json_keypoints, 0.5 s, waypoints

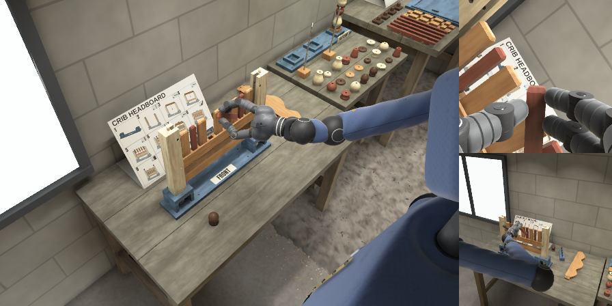R 780 -159 1069, 87 45 -19, 42 -50 76, 15, tips 0 -19 176, 15 18 178, -15 18 177. Base. Camera 26 359 1889, 55 -39 -74, -57 -82 1
{"arm": {"points": [674.9, -213.6, 1091.5, 772.3, -150.9, 1055.9, 786.9, -168.1, 1082.2], "thumb": [0.0, -18.7, 175.8], "index": [15.2, 18.4, 177.6], "middle": [-15.2, 18.4, 177.4]}, "base": [0.0, 0.0, 0.000]}

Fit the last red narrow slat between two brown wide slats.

{"arm": {"points": [668.4, -188.3, 1063.8, 778.5, -139.5, 1065.7, 784.4, -157.7, 1073.8], "thumb": [0.0, -6.1, 170.8], "index": [15.2, 9.9, 174.3], "middle": [-15.2, 8.5, 174.1]}, "base": [-0.2, 0.5, -0.001]}
